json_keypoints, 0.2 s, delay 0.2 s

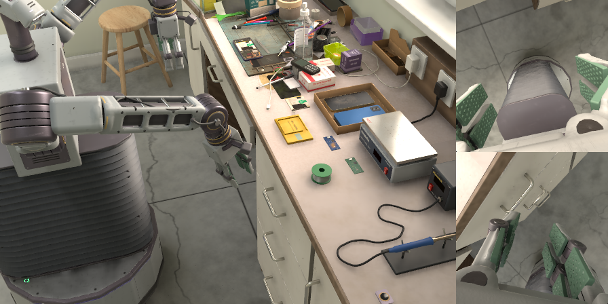R 523 -424 229, 29 8 -95, -85 -43 -30, 45. L 426 -60 388, 0 0 -100, 0 -100 0, 112. Camera 280 -1437 1171, 16 75 -64, 97 -25 -5
{"right": {"points": [487.4, -433.2, 343.2, 550.3, -410.1, 238.5, 495.1, -437.7, 219.2]}, "left": {"points": [426.1, -60.5, 508.3, 426.0, -126.2, 388.1, 425.8, 5.8, 388.4]}}

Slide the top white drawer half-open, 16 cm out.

{"right": {"points": [516.6, -401.9, 288.7, 591.3, -392.6, 189.9, 532.2, -402.2, 165.4]}, "left": {"points": [426.0, -60.3, 508.2, 426.0, -126.2, 388.1, 425.7, 5.8, 388.2]}}
